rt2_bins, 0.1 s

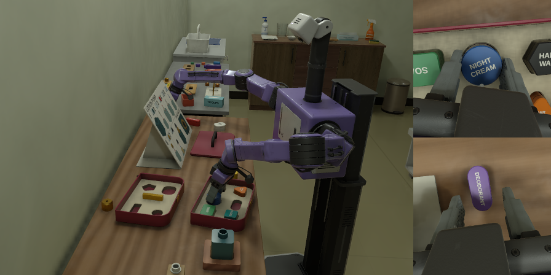R 525 -715 850, 38 -7 -92, -18 -98 0, 52. L 434 110 826, 26 -22 -94, -65 -76 -1, 51. Base. Camera 724 1369 1617, -18 -90 -40, -98 19 3

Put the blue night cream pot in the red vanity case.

0 128 128 128 128 128 128 113 128 128 127 128 128 128 133 128 128 128
